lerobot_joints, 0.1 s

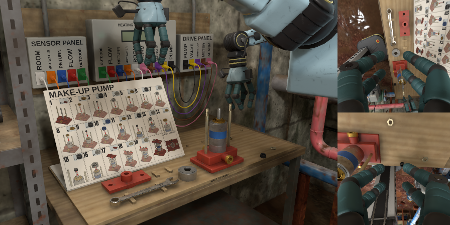R joints 89 55 -103 119 -87 81 -16, 365 -182 193, -18 4 -98, -18 -98 0, 29, tips 18 -22 131, 19 23 131, -19 23 132, -19 -23 131. L joints 136 52 -121 112 -63 87 30, 423 211 383, 0 0 -100, 93 -37 0, 29, tips 19 23 131, 19 -23 131, -19 -23 131, -19 23 131. Torso joints 794. Base. Camera -110 757 464, 63 -73 -28, -76 -65 0
{"right_j1.pos": 89.3, "right_j2.pos": 55.5, "right_j3.pos": -102.6, "right_j4.pos": 119.4, "right_j5.pos": -86.9, "right_j6.pos": 81.4, "right_j7.pos": -16.4, "right_grip.pos": 26, "right_thumb_x.pos": 18.3, "right_thumb_y.pos": -22.3, "right_thumb_z.pos": 130.7, "right_index_x.pos": 18.6, "right_index_y.pos": 22.6, "right_index_z.pos": 131.3, "right_middle_x.pos": -18.6, "right_middle_y.pos": 23.1, "right_middle_z.pos": 131.5, "right_ring_x.pos": -18.6, "right_ring_y.pos": -22.6, "right_ring_z.pos": 130.9, "left_j1.pos": 135.5, "left_j2.pos": 51.7, "left_j3.pos": -120.7, "left_j4.pos": 111.9, "left_j5.pos": -63.0, "left_j6.pos": 87.1, "left_j7.pos": 30.5, "left_grip.pos": 26, "left_thumb_x.pos": 18.6, "left_thumb_y.pos": 22.9, "left_thumb_z.pos": 131.0, "left_index_x.pos": 18.6, "left_index_y.pos": -22.5, "left_index_z.pos": 131.2, "left_middle_x.pos": -18.6, "left_middle_y.pos": -22.5, "left_middle_z.pos": 131.1, "left_ring_x.pos": -18.6, "left_ring_y.pos": 23.0, "left_ring_z.pos": 131.3, "t1.pos": 793.8, "forward.pos": 0.0, "left.pos": 0.0, "turn_left.pos": 0.0}

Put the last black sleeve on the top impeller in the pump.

{"right_j1.pos": 85.0, "right_j2.pos": 60.2, "right_j3.pos": -110.6, "right_j4.pos": 128.4, "right_j5.pos": -102.9, "right_j6.pos": 73.6, "right_j7.pos": -13.9, "right_grip.pos": 26, "right_thumb_x.pos": 18.3, "right_thumb_y.pos": -21.8, "right_thumb_z.pos": 131.2, "right_index_x.pos": 18.6, "right_index_y.pos": 21.9, "right_index_z.pos": 131.2, "right_middle_x.pos": -18.6, "right_middle_y.pos": 23.2, "right_middle_z.pos": 131.6, "right_ring_x.pos": -18.6, "right_ring_y.pos": -22.7, "right_ring_z.pos": 131.1, "left_j1.pos": 135.6, "left_j2.pos": 51.5, "left_j3.pos": -120.7, "left_j4.pos": 111.8, "left_j5.pos": -62.9, "left_j6.pos": 87.2, "left_j7.pos": 30.4, "left_grip.pos": 26, "left_thumb_x.pos": 18.6, "left_thumb_y.pos": 22.9, "left_thumb_z.pos": 131.0, "left_index_x.pos": 18.6, "left_index_y.pos": -23.1, "left_index_z.pos": 131.1, "left_middle_x.pos": -18.6, "left_middle_y.pos": -22.2, "left_middle_z.pos": 130.5, "left_ring_x.pos": -18.6, "left_ring_y.pos": 23.3, "left_ring_z.pos": 131.5, "t1.pos": 792.4, "forward.pos": -0.1, "left.pos": 0.1, "turn_left.pos": 0.0}
